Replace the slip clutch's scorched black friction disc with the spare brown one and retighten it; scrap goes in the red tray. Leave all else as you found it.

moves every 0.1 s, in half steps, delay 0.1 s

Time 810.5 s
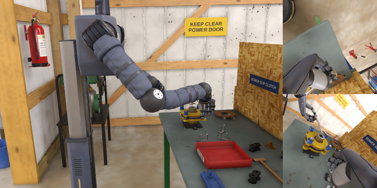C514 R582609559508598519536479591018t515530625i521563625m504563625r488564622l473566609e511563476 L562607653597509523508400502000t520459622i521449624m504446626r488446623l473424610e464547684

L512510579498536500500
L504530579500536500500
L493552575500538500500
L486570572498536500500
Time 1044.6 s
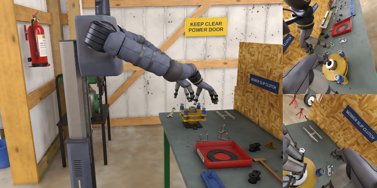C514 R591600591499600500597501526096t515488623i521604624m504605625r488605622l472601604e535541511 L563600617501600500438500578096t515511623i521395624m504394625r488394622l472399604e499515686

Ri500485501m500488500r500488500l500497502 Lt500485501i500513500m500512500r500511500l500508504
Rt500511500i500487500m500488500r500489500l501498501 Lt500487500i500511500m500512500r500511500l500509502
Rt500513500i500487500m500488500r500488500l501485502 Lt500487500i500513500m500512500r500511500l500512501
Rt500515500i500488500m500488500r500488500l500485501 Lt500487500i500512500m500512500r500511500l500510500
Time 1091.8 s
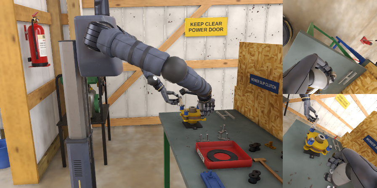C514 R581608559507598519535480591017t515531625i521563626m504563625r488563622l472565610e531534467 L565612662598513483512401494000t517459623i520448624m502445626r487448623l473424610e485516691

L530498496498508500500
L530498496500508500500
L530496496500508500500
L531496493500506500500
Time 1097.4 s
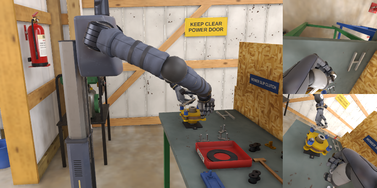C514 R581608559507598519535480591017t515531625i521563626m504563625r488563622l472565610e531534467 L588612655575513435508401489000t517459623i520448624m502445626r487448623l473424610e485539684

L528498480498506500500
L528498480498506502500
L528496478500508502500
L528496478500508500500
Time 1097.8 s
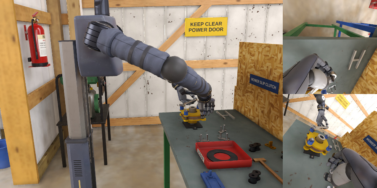C514 R581608559507598519535480591017t515531625i521563626m504563625r488563622l472565610e531534467 L590612653571514431508401488000t516459623i520448624m502445626r487448623l473424610e488541682

L528498478498508500500
L528498476498506500500
L528496476500506500500
L528496476500508500500
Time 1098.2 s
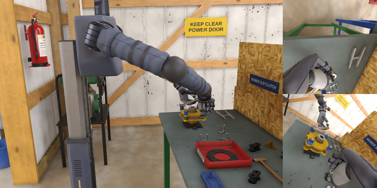C514 R581608559507598519535480591017t515531625i521563626m504563625r488563622l472565610e531534467 L592612652568513428507401488000t517459623i520448624m502445626r487448623l473424610e490543680

L528498476500508502500
L527498474498508502500
L527496474498508500500
L527496474500506500500
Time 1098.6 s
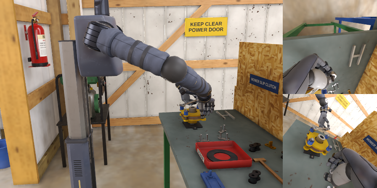C514 R581608559507598519535480591017t515531625i521563626m504563625r488563622l472565610e531534467 L594612651564514424507401488000t517459623i520448624m502445626r487448623l473424610e493544678

L527496474500506500500
L505500497500500500500
L504498497500500500500
hold
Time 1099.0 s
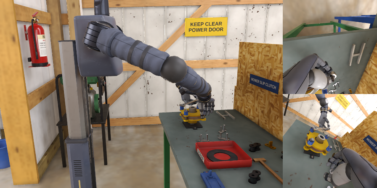C514 R581608559507598519535480591017t515531625i521563626m504563625r488563622l472565610e531534467 L594612651562513423506401487000t517459623i520448624m502445626r487448623l473424610e494544678

L511498492
L509498494
hold
R504502499 L511498494
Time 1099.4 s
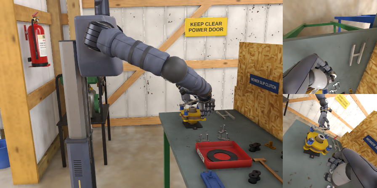C514 R581608559507598519536480591017t515531625i521563626m504563625r488563622l472565610e531534467 L594612651561513422505401487000t517459623i520448624m502445626r487448623l473424610e494544678

L514496489498502502500
L519496484
L522496479498504500500
R502502498 L525496474
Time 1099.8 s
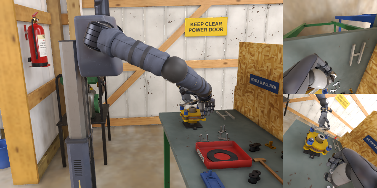C514 R581608559507598519535480591017t515531625i521563626m504563625r488563622l472565610e531534467 L594612650561514422506401488000t517459623i520448624m502444626r487448623l473424610e495545677

L523496475
L523496475
R507504492 L523496475
hold
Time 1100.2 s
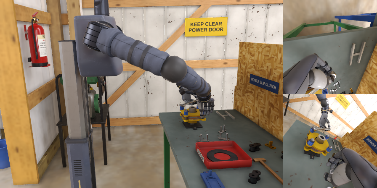C514 R581608560507598519535480591017t515531625i521563626m504563625r488563622l472565610e531534467 L594612650560513421506401488000t516459623i520448624m502444626r487447623l473424610e496545677

hold
R507504494 L518496480500496500500
L509496486500490500500
L504496491500488500500
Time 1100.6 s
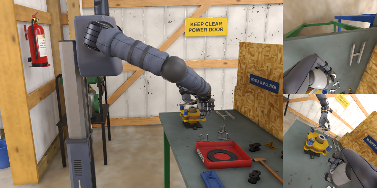C514 R581608559507598519535480591017t515531625i521563626m504563625r488563622l472565610e531534467 L594612650562513423506401488000t516459623i520448624m502444626r487447623l473424610e495545677

R505502497 L499496496498486502500
L498498502498488502500
R500500502 L502498510500492500500
L508496521
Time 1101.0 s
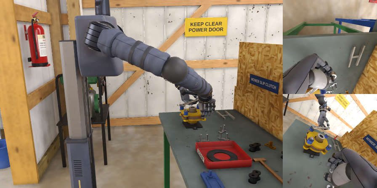C514 R582608558507598519536480591017t515531625i521563626m504563625r488563622l472565610e531534467 L593612651567513427507401488000t516460624i520448624m502445626r487448622l473424610e492543680

R500500502 L517494531
L522484536
L519474531
L510480516
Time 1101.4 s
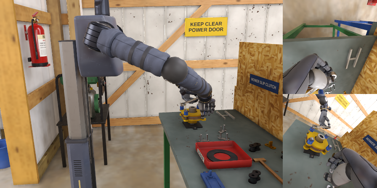C514 R581608559507598519536479591017t515531625i521563626m504563625r488563622l472565610e531534467 L596610656568514428507401488000t516460624i520449624m502445625r487448622l473424610e492543679

L500492502498498502500
R497498495 L499496496
hold
L502500498
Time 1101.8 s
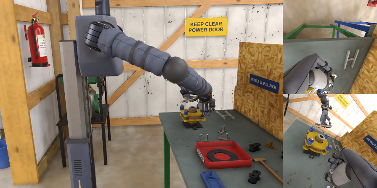C514 R581608559507598519535480591017t515531625i521563626m504563625r488563622l472565610e531534467 L596608657569514429508401488000t517460624i520449624m502445625r487448622l473424610e493541680

L502500498e507490503
Le514480507
Le516474509
Le516476507
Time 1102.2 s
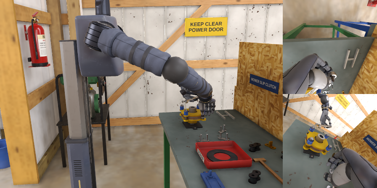C514 R582608559507598519536480591017t515531625i521563626m504563625r488563622l472565610e531534467 L597608657569514429508401488000t517460624i520449624m502445625r487448622l473424610e494539681

Le515476505
R500500498 Le515478503
L500500502e517478503
Le519478502
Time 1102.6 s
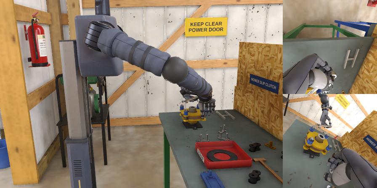C514 R581608559507598519536480591017t515531625i521563626m504563625r488563622l472565610e531534467 L597608657569514429508401488000t517460624i520449624m502445625r487448622l473424610e497534682

Le516480501
Le516480501
L498496498498498500500
L496490501497490496500
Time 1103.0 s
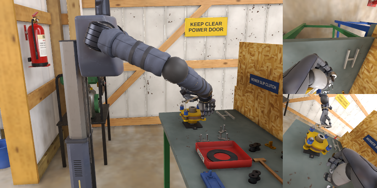C514 R581608559507598519536480591017t515531625i521563626m504563625r488563622l472565610e531534467 L597608657569514429508401488000t516460624i520449624m502445625r487448622l473424610e500529682

L492488502497480495500
L487492499497470496500
L485494497498466498500
L480498494498464500500
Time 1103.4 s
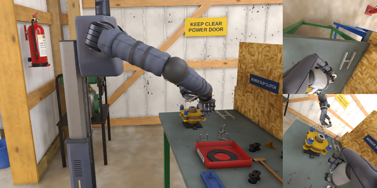C514 R581608559507598519535480591017t515531625i521563626m504563625r488563622l472565610e531534467 L595606658581510442506401491000t517460624i520449624m502445625r487448622l473424610e496527685

L480498490500462500500
L475498489500462500500
L473498487500464500500e505478503
L469500488500464500500e500490502
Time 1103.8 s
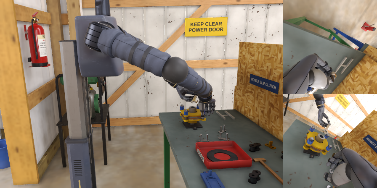C514 R582608559507598519536480591017t515531625i521563626m504563625r488563622l472565610e531534467 L591606657594510467508401493000t517460624i520449624m502445625r487448622l473424610e495521687

L463500487500464502500
L461496488500462500500
L458498486500462500500
L456500483498464500500
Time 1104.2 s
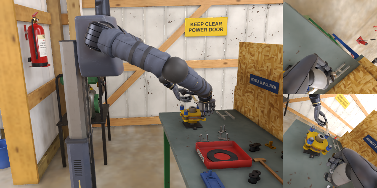C514 R581608559507598519536480591017t515531625i521563626m504563625r488563622l472565610e531534467 L583606655599511495510401495000t517460624i520449624m502445625r487448622l473424610e495520687

L454498483500464500500
L449498482500462500500
L449498480500462500500
L447498482500462500500
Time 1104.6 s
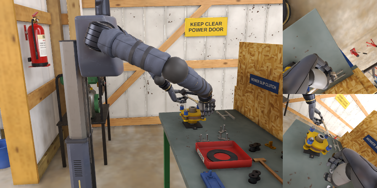C514 R582608559507598519535480591017t515531625i521563626m504563625r488563622l472565610e531534467 L572606652597511523512401498000t517460624i520449624m502445625r487448622l473424610e496523686

L445498483500462498500
L443498481500462498500
L443500479500464500500
L445498479500464500500
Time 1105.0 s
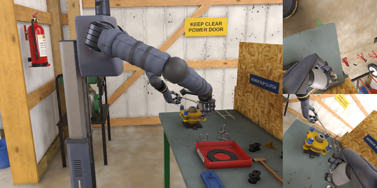C514 R582608559507598519535480591017t515531625i521563626m504563625r488563622l472565610e531534467 L561606650588511546512401501000t517460624i520449624m502445625r487448622l473424610e499529683

L445498479500462500500
L445500479502462500500
L451504480502466500500
L463512481500474498500
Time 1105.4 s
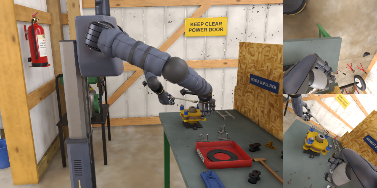C514 R582608559507598519536480591017t515531625i521563626m504563625r488563622l472565610e531534467 L547606646570511571512401504000t517460624i520449624m502445625r487448622l473424610e503537677

L477514486500482498500
L489508494
hold
hold
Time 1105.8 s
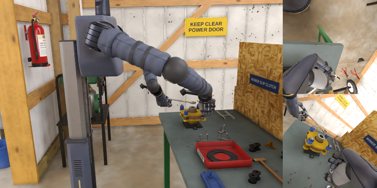C514 R582608559507598519536480591017t515531625i521563626m504563625r488563622l472565610e531534467 L542608644562511578511401505000t517460624i520449624m502445625r487448622l473424610e505542673

hold
L500498500500498498500
L502502500
L509514494496496501500
L516520490496496503500
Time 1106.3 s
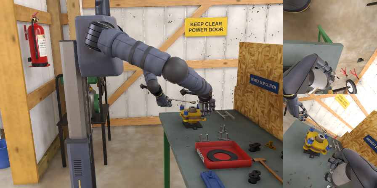C514 R581608559507598519536480591017t515531625i521563626m504563625r488563622l472565610e531534467 L542608644561510579510401505000t517460624i520449624m502445625r487448622l473424610e505542673

L521512492
L521504492498500500500
L521500492
L517498494
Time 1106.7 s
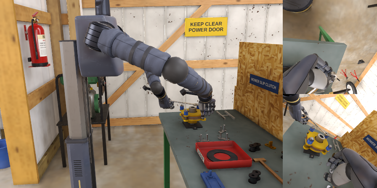C514 R582608559507598519536480591017t515531625i521563626m504563625r488563622l472565610e531534467 L546611642559513580512401507000t517460624i520449624m502445625r487448622l473424610e507544670

L510498498
hold
hold
L507498513500508498500
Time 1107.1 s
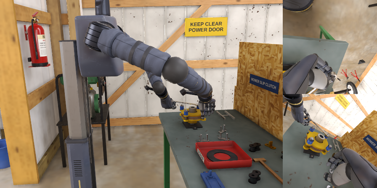C514 R582608559507598519536480591017t515531625i521563626m504563625r488563622l472565610e531534467 L549611641559513580512401507000t517460624i520449624m502445625r487448622l473424610e508544669

L514500526500518498500
L522500538500528500500
L530500545500532500500
L536500548498534498500
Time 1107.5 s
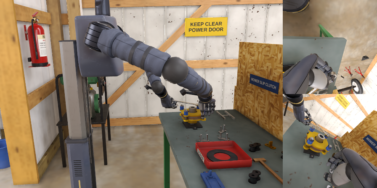C514 R581608559507598519535479591017t515531625i521563626m504563625r488563622l472565610e531534467 L552611646569512572512401505000t517460624i520449624m502445625r487448622l473424610e506540674

L540500547498536498500
L544500544498538500500
L545500542500536500500
L549498537500536500500
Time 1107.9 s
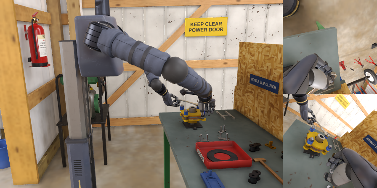C514 R581608559507598519535480591017t515531625i521563626m504563625r488563622l472565610e531534467 L560611654585513551513401502000t517460624i520449624m502445626r487448622l473424610e498531682

L552500534498536500500
L558500531498536500500
L559500529498536500500
L560500524498536500500
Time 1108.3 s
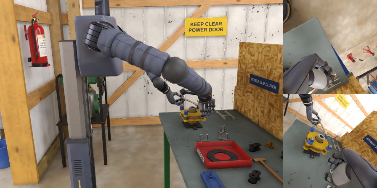C514 R581608559507598519535479591017t515531625i521563626m504563625r488563622l472565610e531534467 L571611660596512527513401499000t517460624i520449624m502445626r487448623l473424610e494525686

L563500519498536500500
L564500515500538500500
L568498510500538500500
L567500507498536500500
